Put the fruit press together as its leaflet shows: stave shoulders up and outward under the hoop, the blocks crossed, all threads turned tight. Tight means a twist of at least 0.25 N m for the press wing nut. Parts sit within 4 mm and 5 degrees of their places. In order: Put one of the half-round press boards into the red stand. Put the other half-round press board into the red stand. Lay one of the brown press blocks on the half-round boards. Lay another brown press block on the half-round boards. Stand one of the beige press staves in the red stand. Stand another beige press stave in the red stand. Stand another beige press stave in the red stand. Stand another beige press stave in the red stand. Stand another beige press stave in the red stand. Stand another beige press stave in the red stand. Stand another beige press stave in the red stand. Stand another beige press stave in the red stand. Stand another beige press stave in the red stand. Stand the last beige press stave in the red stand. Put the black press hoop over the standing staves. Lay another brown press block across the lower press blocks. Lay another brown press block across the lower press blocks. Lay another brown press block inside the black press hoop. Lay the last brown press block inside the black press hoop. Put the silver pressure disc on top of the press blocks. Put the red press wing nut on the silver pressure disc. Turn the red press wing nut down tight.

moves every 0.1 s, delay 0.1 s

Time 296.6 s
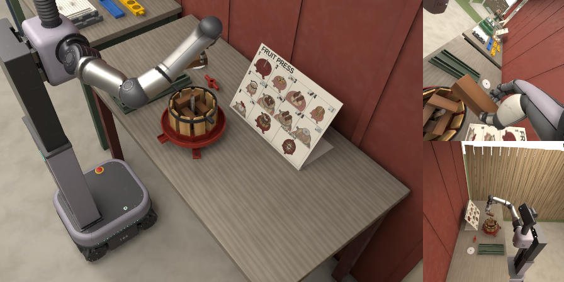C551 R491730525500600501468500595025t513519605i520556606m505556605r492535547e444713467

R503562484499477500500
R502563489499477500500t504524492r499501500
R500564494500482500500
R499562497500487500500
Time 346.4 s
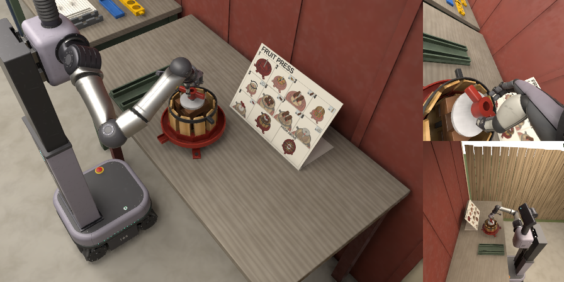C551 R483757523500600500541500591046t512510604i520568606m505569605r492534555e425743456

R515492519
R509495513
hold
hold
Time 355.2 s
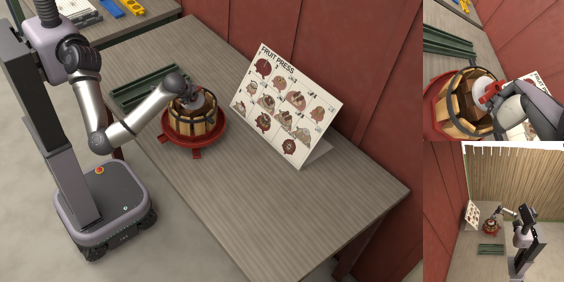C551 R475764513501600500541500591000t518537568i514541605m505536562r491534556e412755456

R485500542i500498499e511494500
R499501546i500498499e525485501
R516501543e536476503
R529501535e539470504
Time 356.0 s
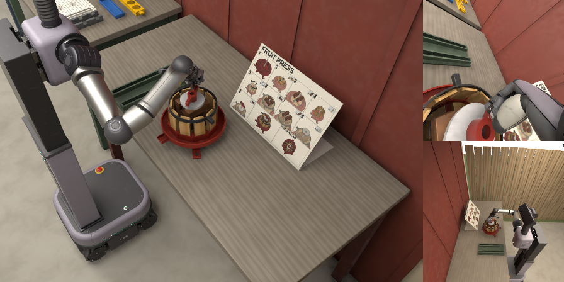C551 R485765531499600499541501591000t518537568i515537603m505536562r491534556e428742458

R521500473e497496497
R508500475i499502501
R501500484
Ri500501500
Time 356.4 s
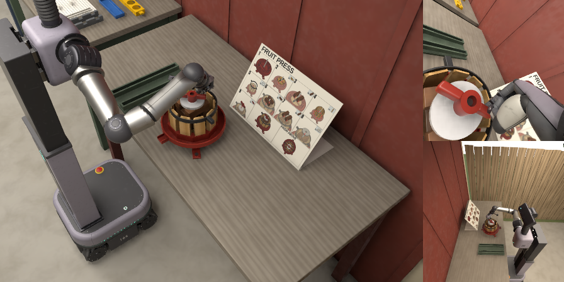C551 R493765522500600500541500591000t518537568i514541605m505536562r491534556e428740457

R499499498
hold
hold
Ri500498500
R499499499i500497499
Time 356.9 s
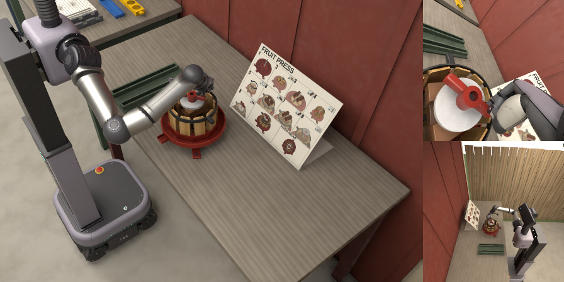C551 R493765522500600500541500591000t518537568i514542605m505536562r491534556e428741457

R500499496i500496499
R499500494i501496498
R499499493i501495498
R498499494i501496498
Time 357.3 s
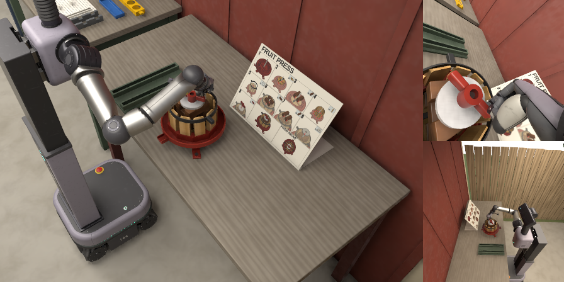C551 R493765520500600500541500591000t518537568i515539604m505536562r491534556e427742457

R498499494i500498499
R497500494
R497500493
R497500493
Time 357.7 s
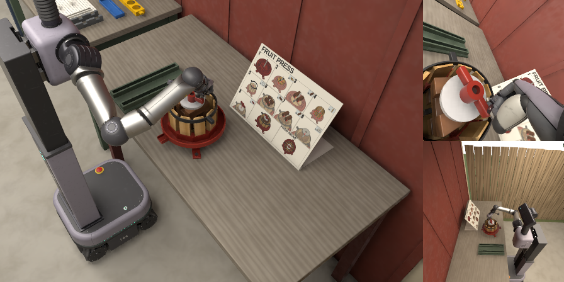C551 R492765518500600500541500591000t518537568i515540604m505536562r491534556e426742457

R496500493
R496500494i502491496
R495499494i502490496
R494499493i502489495
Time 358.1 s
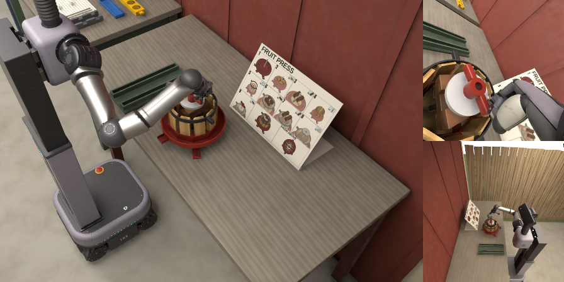C551 R491765516500600500541500591000t518537568i515542605m505536562r491534556e424744456

R493500493i501488495
R500499501i501487494
Ri500486494
hold
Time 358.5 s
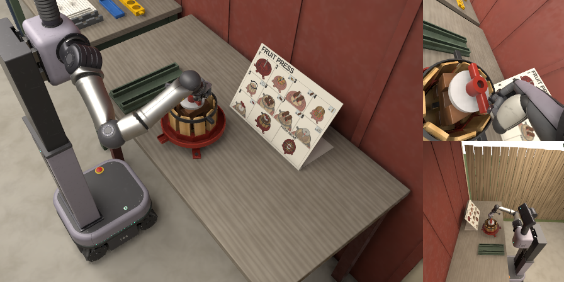C551 R491765515500600500541500591000t518537568i517542605m505536562r491534556e423745456

R499499500i501489495
Ri502489494
hold
R498499498i502490495
R496499496
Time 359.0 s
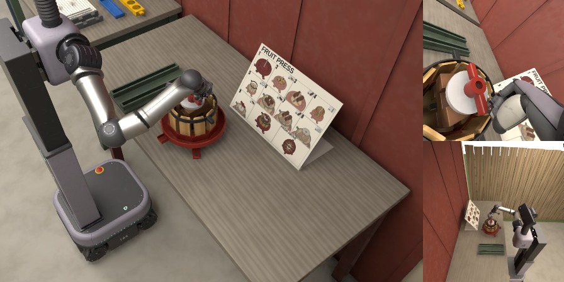C551 R492765515500600500541500591000t518537568i515536603m505536562r491534556e424744456

R494499495
R494499494
R494500494
Ri503488494
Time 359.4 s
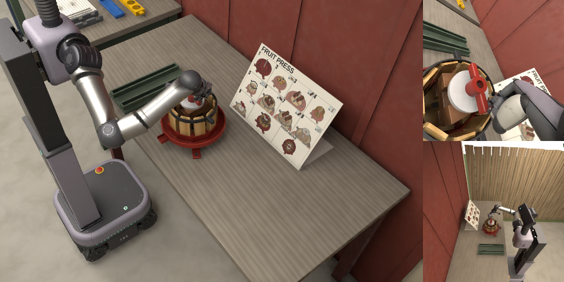C551 R491765514500600500541500591000t518537568i514540604m505536562r491534556e423745456

hold
Ri503487494
Ri503488494
hold
R497500500
R500499505i502490495
R503496510i503486494
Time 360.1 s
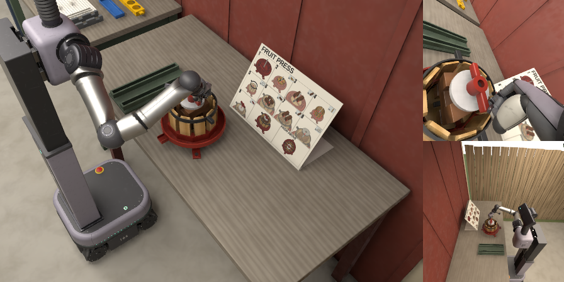C551 R490765514500600500541500591000t518537568i514541605m505536562r491534556e423745456

R505490513i502491496
R506484514i502490495
R505481511
R504483507i499503502
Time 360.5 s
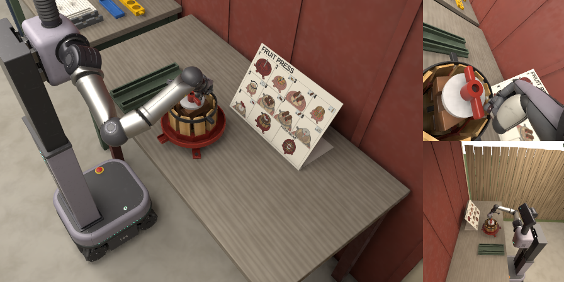C551 R492762518500600500541500591000t518537568i516530599m505536562r491534556e427740457

Ri499507504
Ri499507504
Ri499504502
R499499501i499504502
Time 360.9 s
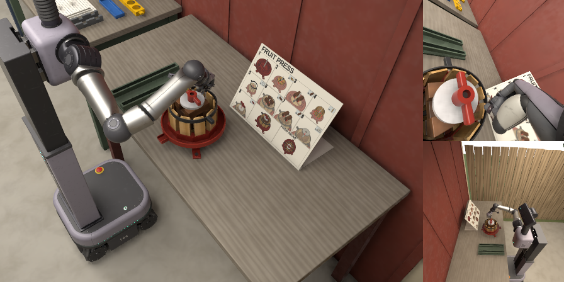C551 R493759519500600500541500591000t518537568i515536603m505536562r491534556e429738457

Ri499503501
R500499507
R502500519
R504501533
R506502544
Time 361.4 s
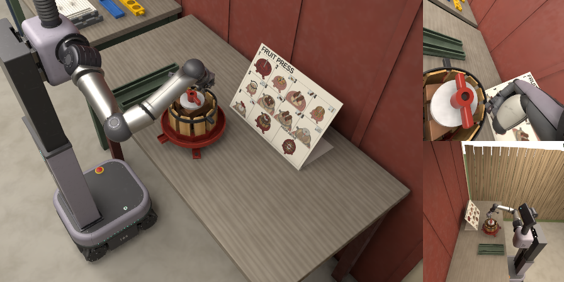C551 R494758521500600500541500591000t518537568i515540604m505536562r491534556e430737457

R507504549501500500500
R507507550
R506512544
R504519532
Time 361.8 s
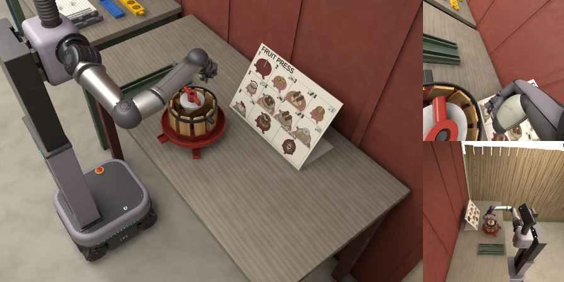C551 R496760539500600500541500591000t518537568i515540604m505536562r491534556e440721463

R502526520
R500530509
R499530504
R499525501
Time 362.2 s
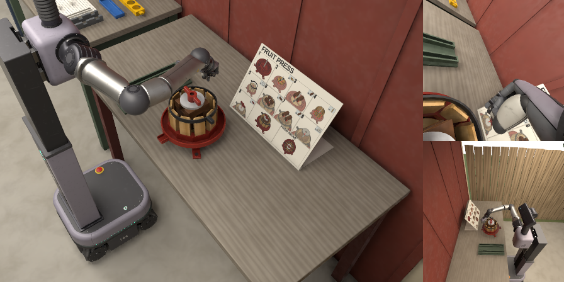C551 R497770545500600500541500591000t518537568i515540604m505536562r491534556e444717466

R499518500500500500500
R498511498
R497505496
R496502496
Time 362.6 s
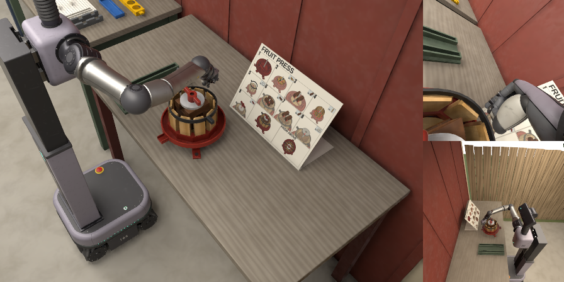C551 R497776545500600500541500591000t518537568i515540604m505536562r491534556e444718466

R496500497
R497499498
R498499498
hold
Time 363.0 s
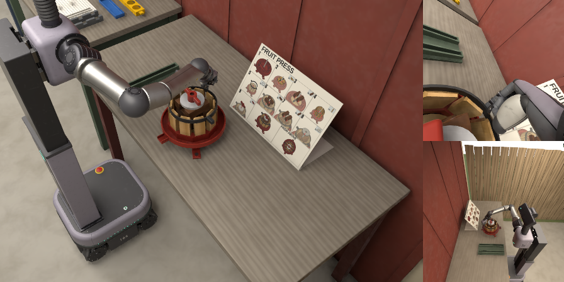C551 R496776544500600500541500591000t518537568i515540604m505536562r491534556e442720465

hold
hold
hold
R498499500
R498499499
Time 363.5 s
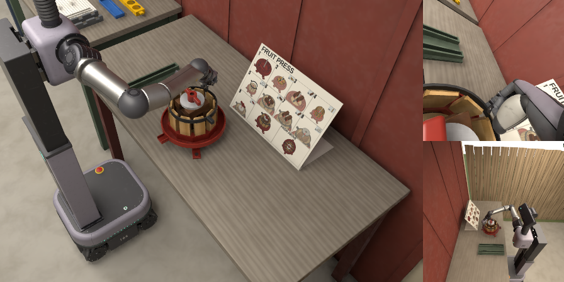C551 R496776543500600500541500591000t518537568i515540604m505536562r491534556e442720465

R497499498
R498499498
hold
hold
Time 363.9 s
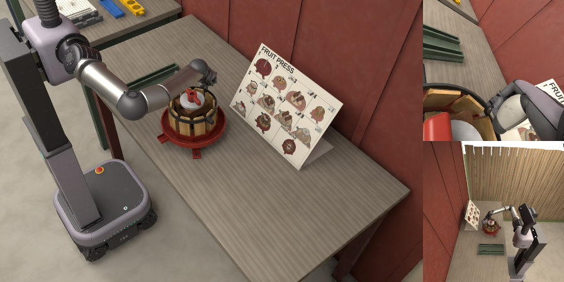C551 R496776543500600500541500591000t518537568i514540605m505536562r491534556e441721464

R501499505
R504498509
R505490511
R504480510
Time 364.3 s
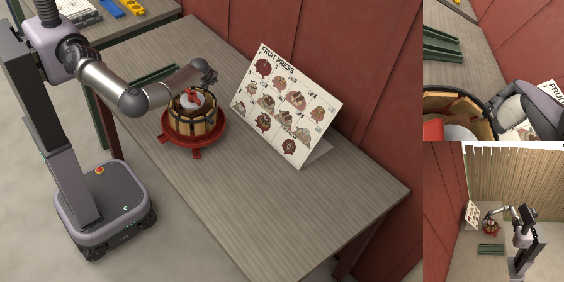C551 R496776544499600500541500591000t518537568i514540605m505536562r491534556e442719465

R502467506
R500458502
R498452499
R497449497
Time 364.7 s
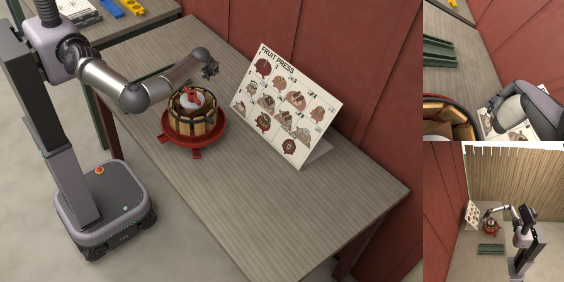C551 R497764546500600500541500591000t518537568i514540604m505536562r491534556e444716466

R496448495
R496451495
R496459496
R497470497
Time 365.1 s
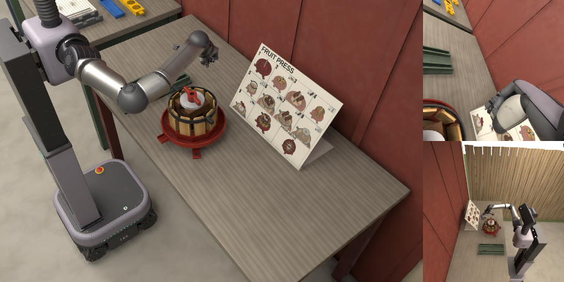C551 R496747544500600501541500591000t518537568i514540604m505536562r491534556e443715466

R498483499
R499492500
hold
hold
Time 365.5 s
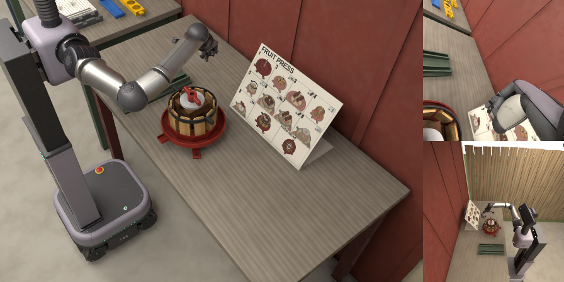C551 R496741543500600500541500591000t518537568i514540604m505536562r491534556e443714466

hold
Rt500500502i500503501m500500501
Rt499499515i499515504m500501510r500499504
Rt497484532i500531504m499512529r500501521
Rt496464533i501539500m498531538r498523542
Rt496456520i504536497m499548531r498546541
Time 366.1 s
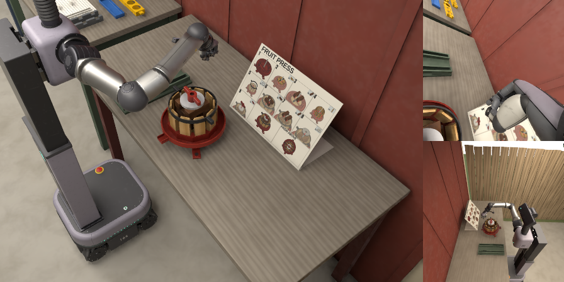C551 R496741543500600500541500591007t516531591i514560608m504541583r492532570e443713466

Rt498468506m500536514r497554523
Rt499482499m500522502r500531506
Rm500511499r501515498
Rr501507498
